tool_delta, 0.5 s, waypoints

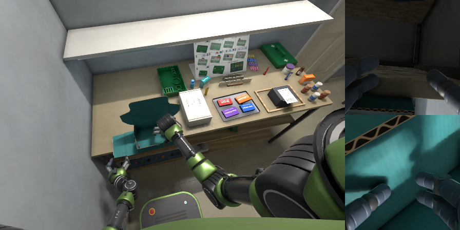R -78 878 414, -50 83 24, -86 -52 0, 28, tips 0 -22 145, 12 22 146, -12 23 147. L -317 939 279, -22 42 88, -97 0 -24, 54, tips 0 36 146, 12 -34 146, -12 -35 147. Base. Head -13 58. Camera 1707, 0 85 53, 100 0 0

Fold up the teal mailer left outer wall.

R504492510500501500528t500472503i500501500m500500500 L454502486505501498500t500500500i500500500m500500500
